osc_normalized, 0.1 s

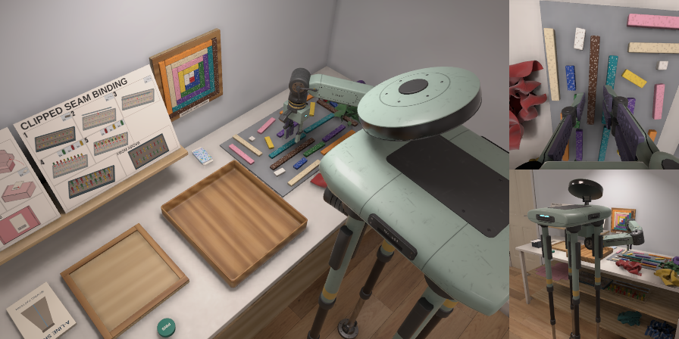R 611 -135 116, 0 0 -100, 99 15 0, 30. Base. Camera -213 710 1203, 52 -42 -74, -61 -79 2

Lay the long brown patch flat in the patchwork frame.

[0.004, -0.008, -0.016, 0.001, 0.003, -0.021, 0.50, 0.000, 0.000, 0.000]
